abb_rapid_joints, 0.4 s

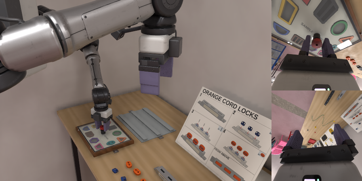R joints 99 23 -82 77 -85 102 -125, 599 -109 558, 0 0 -100, 0 100 0, 94. L joints -22 68 -41 118 30 -54 -44, 165 385 59, 0 0 -100, 99 -13 0, 37. Torso joints 521. Base. Camera 757 -636 778, -34 85 -41, 93 36 -2
T_ROB_R: MoveAbsJ [98.7,22.9,-82.3,77.0,-84.5,102.5,-124.8], vmax, fine, tool0;
T_ROB_R: g_MoveTo 94.0;
T_ROB_L: MoveAbsJ [-21.5,68.5,-41.2,118.0,30.5,-54.0,-43.9], vmax, fine, tool0;
T_ROB_L: g_MoveTo 36.8;
Set_torso [521.5];
Set_base [0.0,0.0,0.0];

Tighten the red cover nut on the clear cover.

T_ROB_L: MoveAbsJ [-32.4,61.1,-24.9,118.1,31.2,-59.0,1.7], vmax, fine, tool0;
Set_base [0.1,0.0,0.0];
